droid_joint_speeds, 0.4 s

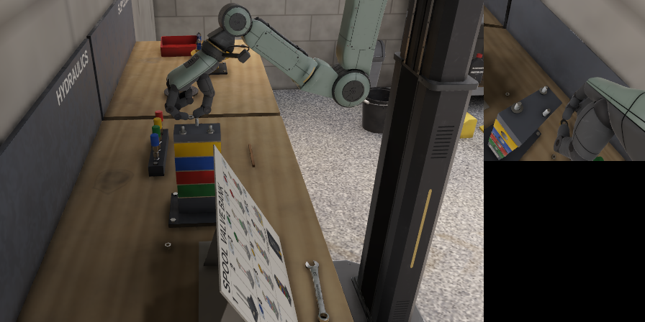R joints -3 -2 129 7 -90 -10, 515 67 238, 1 0 -100, 96 27 1, 4, tips 22 39 129, 25 69 130, 8 54 75, -14 51 68. Torso joints 785. Base. Camera 475 1136 733, -7 -86 -50, -100 8 1

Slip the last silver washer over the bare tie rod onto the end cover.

[-0.29, 0.04, 0.16, -0.19, -0.19, 0.27, 1.00, 0.000, 0.000, 0.000, 0.000, 0.000, 0.000, 0.000, 0.000, 0.000, 0.000, 0.000, 0.000, 0.000, 0.000, 0.000, 0.000]
